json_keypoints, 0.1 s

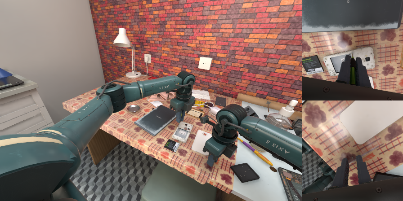R 471 29 25, 1 1 -100, 94 -33 0, 18. L 585 214 60, 0 -1 -100, 93 -38 0, 11. Base. Head 35 30. Camera 103 52 455, 71 49 -51, 57 -82 0
{"right": {"points": [469.8, 27.8, 145.2, 452.9, 35.2, 25.1, 488.4, 22.6, 25.2]}, "left": {"points": [584.7, 214.5, 180.3, 599.0, 208.0, 60.3, 570.8, 219.6, 60.2]}, "base": [0.0, 0.0, 0.000], "head": [0.611, 0.532]}

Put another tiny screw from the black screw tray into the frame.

{"right": {"points": [470.2, 27.8, 144.9, 453.2, 35.2, 24.8, 488.7, 22.6, 24.9]}, "left": {"points": [586.0, 215.3, 177.3, 592.2, 206.5, 57.3, 579.6, 222.5, 57.2]}, "base": [-0.1, 0.1, 0.000]}
